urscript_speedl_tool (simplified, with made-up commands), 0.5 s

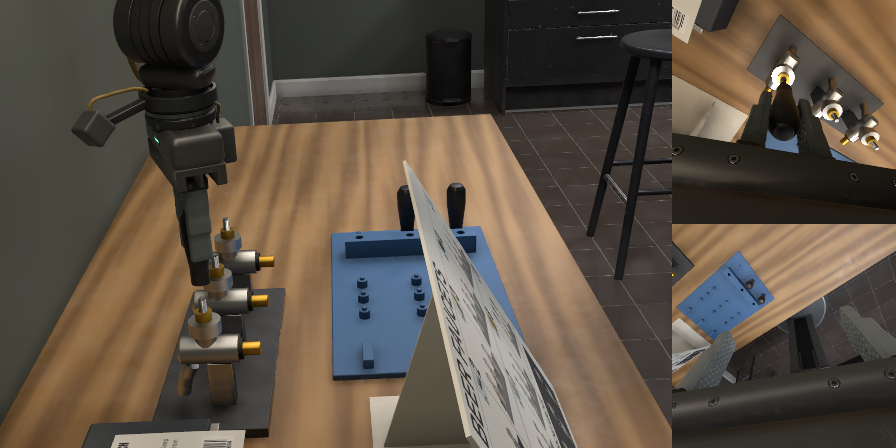R 97 41 1326, 0 100 0, 36 0 93, 110. L -153 356 792, 0 100 0, -39 0 92, 26. Camera 552, -2 40 92, 100 5 0

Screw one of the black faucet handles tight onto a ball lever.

right: speedl(in_tool([0.000, 0.000, 0.000, 0.00, 0.00, 0.00]), a=5)
right: rq_move(0)
left: speedl(in_tool([0.002, -0.002, 0.004, 0.00, 0.00, 0.00]), a=5)
left: rq_move(254)
